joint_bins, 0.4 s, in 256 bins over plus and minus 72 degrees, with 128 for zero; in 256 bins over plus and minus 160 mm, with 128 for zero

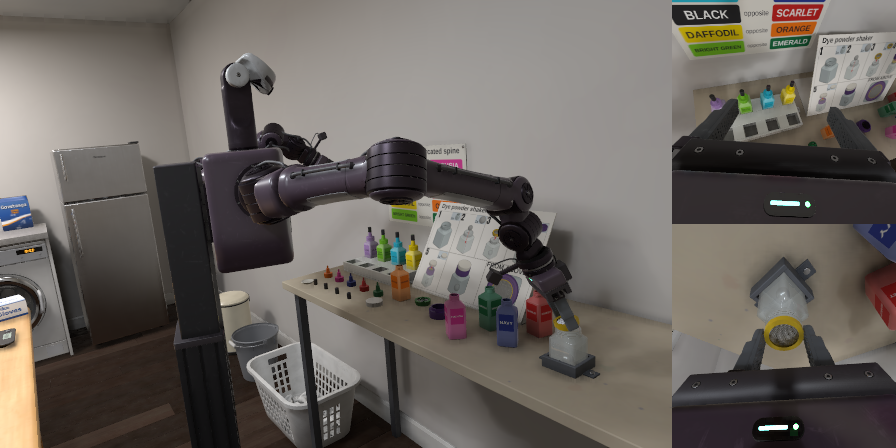R joints 105 57 -121 83 -56 -7 135, 615 -414 107, 39 -14 -91, 34 94 0, 46. L joints 87 119 -52 143 -60 8 -53, 409 356 365, 79 -10 -61, -6 -99 9, 110. Torso joints 750. Base. Camera -37 -1143 509, 25 95 -18, 96 -27 -9

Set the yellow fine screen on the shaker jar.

126 121 129 115 121 140 125 85 128 128 128 128 128 128 128 255 128 128 128 128
